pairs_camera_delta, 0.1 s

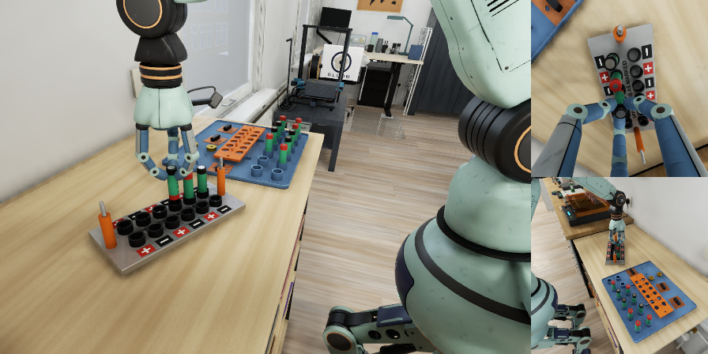R -166 -12 527, -6 87 49, 10 50 -86, 12, tips 0 -13 146, 13 7 146, -13 7 147. Base. Camera 353, 6 -87 -49

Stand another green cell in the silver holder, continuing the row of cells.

position x=+1 y=+2 z=+1 rotation rx=-0.6 ry=-0.3 rz=-0.5 grip=-12 thumb thumb_x=+0 thumb_y=+12 thumb_z=-6 index index_x=-16 index_y=-9 index_z=-10 middle middle_x=+17 middle_y=-9 middle_z=-10
